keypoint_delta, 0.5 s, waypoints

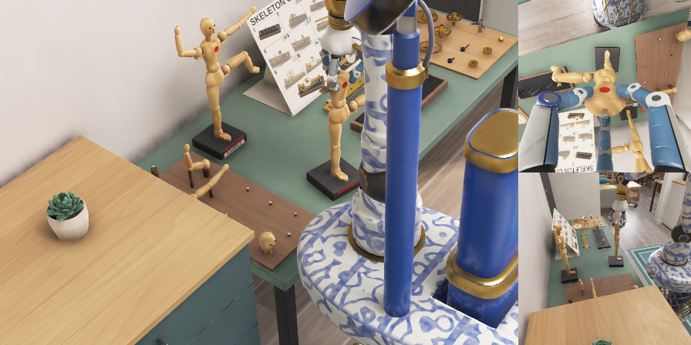R 105 1066 1537, -3 100 2, -99 -3 -10, 41, tips 0 -27 145, 24 14 145, -26 16 146. Base. Camera 2121, -5 65 75, 100 8 0

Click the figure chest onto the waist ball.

R500497501485500497515500500t500507498i491494497m510494497 B500500500
